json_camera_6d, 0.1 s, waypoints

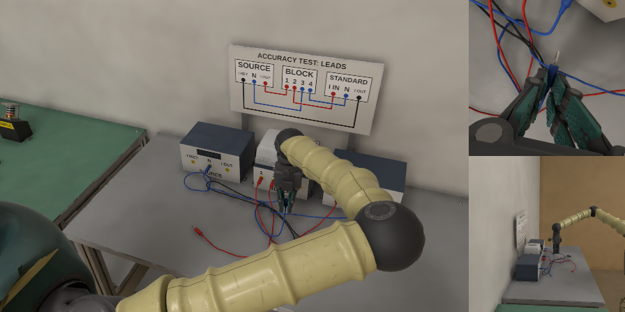R 162 148 1236, 2 80 60, 99 7 -13, 11. Base. Camera 975, -4 -79 -61
{"arm": {"position": [0.162, 0.148, 1.236], "rotation": [0.147, -0.600, 0.786, 0.989, 0.070, -0.132], "gripper": 0.011}, "base": [0.000, 0.000, 0.000]}

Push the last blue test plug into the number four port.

{"arm": {"position": [0.190, 0.145, 1.274], "rotation": [0.375, -0.567, 0.733, 0.927, 0.206, -0.314], "gripper": 0.000}, "base": [0.000, 0.000, 0.000]}
